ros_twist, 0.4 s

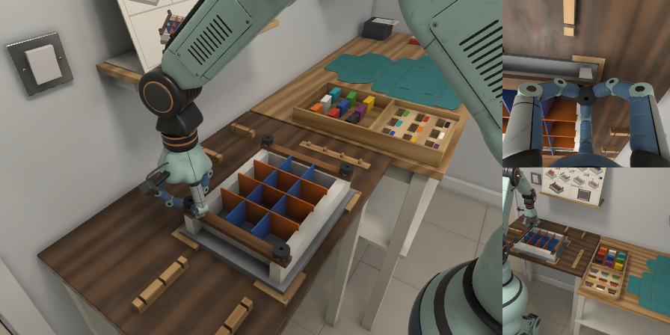R 497 102 81, 0 -1 -100, 91 -41 1, 22, tips 0 -19 131, 16 10 132, -16 9 131. Base. Camera 115 436 554, 46 -65 -61, -82 -57 -2

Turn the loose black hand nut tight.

twist: {linear: {x: 0.001, y: 0.001, z: -0.001}, angular: {x: 0.00, y: -0.01, z: -2.23}}
gripper: {position: 0.007}
thumb: {thumb_x: 0.000, thumb_y: 0.000, thumb_z: 0.000}
index: {index_x: 0.000, index_y: 0.000, index_z: 0.000}
middle: {middle_x: 0.000, middle_y: 0.000, middle_z: 0.000}
cmd_vel: {linear: {x: 0.000, y: 0.000}, angular: {z: 0.000}}
